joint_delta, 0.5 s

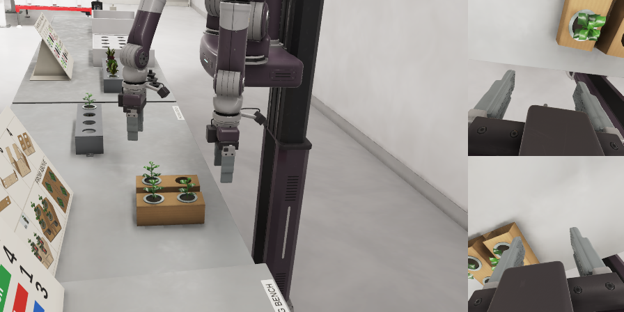R joints -47 48 32 72 1 28 58, 361 133 158, -1 0 -100, -22 -98 0, 68. L joints 69 10 68 95 3 6 -72, 151 427 169, 0 -1 -100, 0 -100 1, 87. Torso joints 882. Base. Camera 383 1561 704, -20 -90 -39, -98 19 7

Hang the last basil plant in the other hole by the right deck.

R663432552589491433267500 L500500500500499500501500 B500500500
